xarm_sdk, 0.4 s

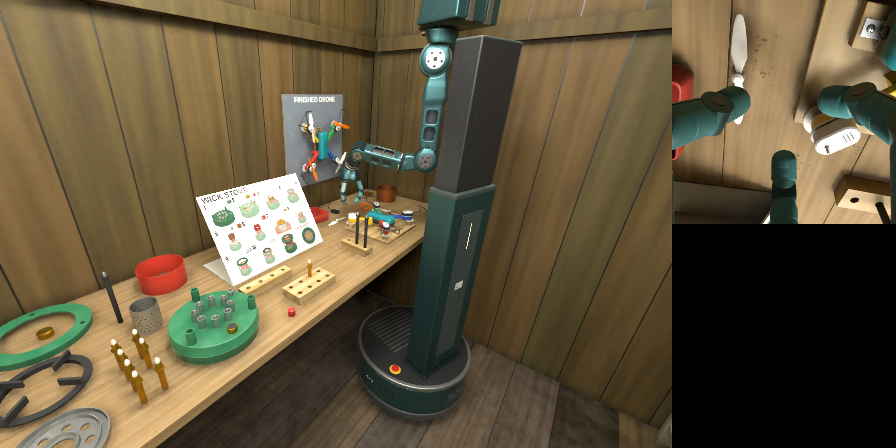R 338 165 900, -1 1 -100, -100 4 1, 50, tips 0 -33 152, 29 17 153, -29 17 152. Base. Camera -723 941 1352, 76 -51 -40, -55 -83 1
arm.set_servo_cartesian([338.3, 165.1, 900.1, 179.7, 0.4, -92.5])
arm.set_gripper_position(287)
arm.move_thumb(0.0, -33.3, 152.3)
arm.move_index(28.9, 16.7, 152.6)
arm.move_middle(-28.6, 16.5, 152.3)
base.move(0.0, 0.0, 0.0)

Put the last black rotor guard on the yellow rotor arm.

arm.set_servo_cartesian([436.5, 146.1, 880.6, 180.1, 0.1, -97.1])
arm.move_thumb(0.0, -33.4, 152.2)
arm.move_index(28.8, 17.0, 152.6)
arm.move_middle(-28.8, 16.5, 152.2)
